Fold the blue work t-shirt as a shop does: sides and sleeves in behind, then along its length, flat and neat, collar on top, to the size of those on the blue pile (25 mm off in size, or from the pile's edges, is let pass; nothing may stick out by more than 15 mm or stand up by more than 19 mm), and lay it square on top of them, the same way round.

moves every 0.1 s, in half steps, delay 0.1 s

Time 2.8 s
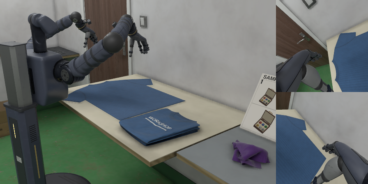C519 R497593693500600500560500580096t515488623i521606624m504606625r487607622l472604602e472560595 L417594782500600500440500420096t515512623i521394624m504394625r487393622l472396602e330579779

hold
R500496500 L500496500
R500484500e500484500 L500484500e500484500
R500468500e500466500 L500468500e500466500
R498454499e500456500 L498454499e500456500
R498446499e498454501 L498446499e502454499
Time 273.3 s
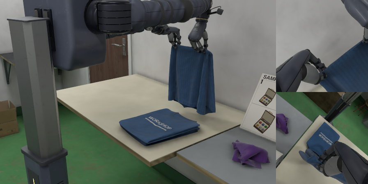C519 R581577623537589526427545449001t516535624i521552626m503550625r488547621l472549609e542523558 L553576661537589526427545449004t513467625i521449626m505448626r487452622l473451609e437555643

hold
hold
hold
hold
hold
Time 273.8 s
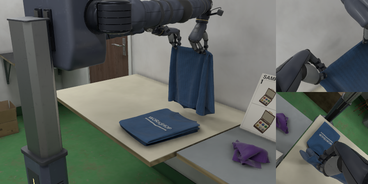C519 R581577623537589526427545449001t516535624i521552626m503550625r488547621l472549609e542524558 L554577661537589526427546449004t513467625i521449626m505448626r487452622l473451609e437556643

hold
hold
hold
L499498498
hold
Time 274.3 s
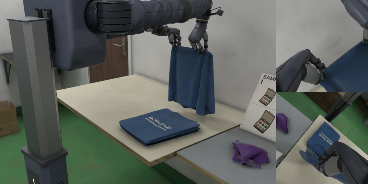C519 R581577623537589526427545449001t516535624i521552626m503550625r488547621l472549609e542524558 L554577661537589526427546449004t513467625i521449626m505448626r487452622l473451609e437556643

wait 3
R498508499 L496508499500502500500
R495516497 L494518500
R493520496 L491522498
R490522494 L491522496
R490524492e516510483 L488524493
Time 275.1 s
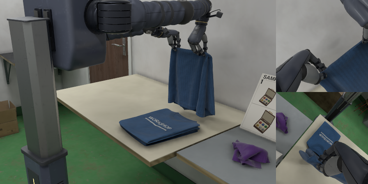C519 R579581622537589526427545449001t516535624i521552626m503550625r488547621l472549609e544526556 L552581661537589526427546449004t513467625i521449626m505448626r487452622l473451609e436558643

R487526491e518510481 L485526492
R482526488e520514474 L483526490
R480526487e520516474 L480526487
R477524484e522512465 L476522482
R471522479501500498500e526514460 L471524479
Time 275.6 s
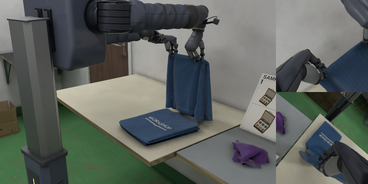C519 R575588619537589526427545449001t516535624i521552626m503550625r488547621l472549609e550530548 L548588658537589526427546449004t513467625i521449626m505448626r487452622l473451609e431563643

R466522476 L466522476501500498500
R464520475501500498500 L464520475
R463522473 L462522475501500498500
R463522473502500499500 L462522475501500498500
R464522475502500499500 L464522475501500498500
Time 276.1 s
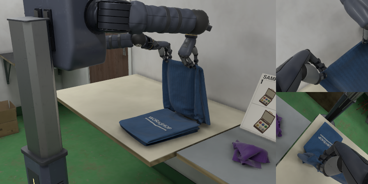C519 R566594613539588527428548449001t516535624i521552626m503550625r488547621l472549609e556534538 L538594651539588527428548450004t513467625i521449626m505448626r487452622l473451609e421570642

R466522474501500498500 L466522474501500498500e468516498
R465522472501502498500 L466522474501500498500
R466522474501502498500 L466522476
R468522475501500498500e508508475 L468522475501500498500
R471522477e507504479 L469524477503500497500
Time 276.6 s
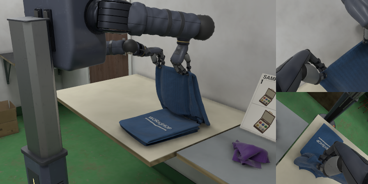C519 R556601606542586528429550450001t516535624i521552626m503550625r488547621l472549609e558538530 L529600644541587528429550450004t513467625i521449626m505448626r487452622l473451609e413575640

R471522477502500499500 L469524477
R469522479501500498500 L471522477
R471522479501500498500 L471520479501500498500
R473522478 L472522481
R473522478501500498500 L474522480501500498500
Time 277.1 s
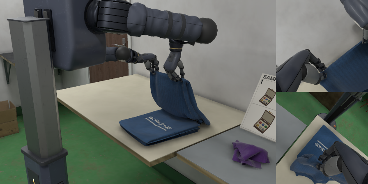C519 R548607600543585530430552451001t516535624i521552626m503550625r488547621l472549609e560540525 L521607638543585530430552451004t513467625i521449626m505447626r487452622l473451609e405580637

R474522480501500498500 L474522480e475510492
R474522480501500498500 L474524482501502498500e477508492
R477520484 L477522484501502498500e478508489
R487512489502500499500 L487512489e488506493
Le498502499
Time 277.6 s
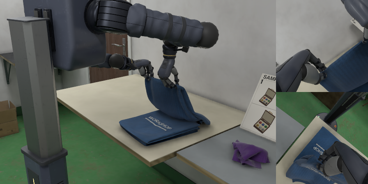C519 R542613595545584531431554452001t516535624i521552626m503550625r488547621l472549609e560543522 L514613633545584530431554452004t513467625i521449626m505447626r487452622l473451609e399583634

hold
hold
hold
hold
L498500501
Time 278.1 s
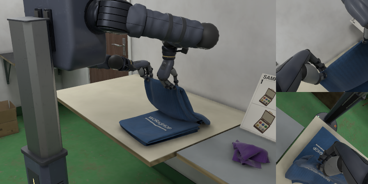C519 R542613595545584531431555452001t516535624i521552626m503550625r488547621l472549609e560543522 L515613633545584530431554452004t513467625i521449626m505447626r487452622l473451609e399583635

hold
hold
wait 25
R492508492 L492506492502498499500
R483516484499502498500 L483512484
R480516479 L480516481501498498500
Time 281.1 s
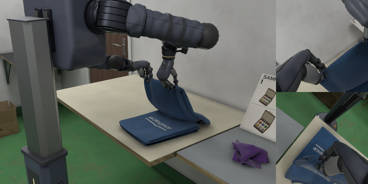C519 R540614593545584531431555452001t516535624i521552626m503550625r488547621l472549609e560544522 L513614632545584531431555452004t513467625i521449626m505447626r487452622l473451609e398584633

R480514479 L480516481501500498500
R480518481 L480518481
R480518481501500498500 L481518482501500498500
R480518481 L480518481
R478518481 L480518481e484504494
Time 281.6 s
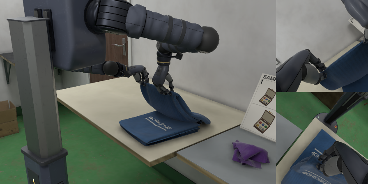C519 R535619588547583531432556453001t516535624i521552626m503550625r488547621l472549609e560547519 L508619627546583533432556453004t513467625i521449626m505447626r487452622l473451609e393587629

R478518481502502499500 L478520481
R478518481 L478520481501502498500
R478520481501500498500 L478520481
R478520481 L479520483
R476518482 L479520483502500499500
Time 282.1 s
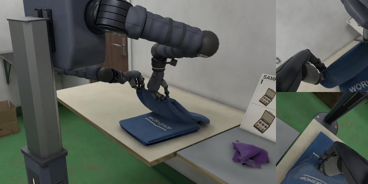C519 R529624583548582532432558454001t516535624i521552626m503550625r488547621l472549609e559551517 L502624622547582533433558454003t513467625i521449626m505447626r487452622l473451609e388589626

R478520481 L479520483
R478520481501500498500e498508499 L479520483501500498500
R481520482 L481520484
R482520486 L481520484
R480520487500502500500 L482520486501500498500e488500495
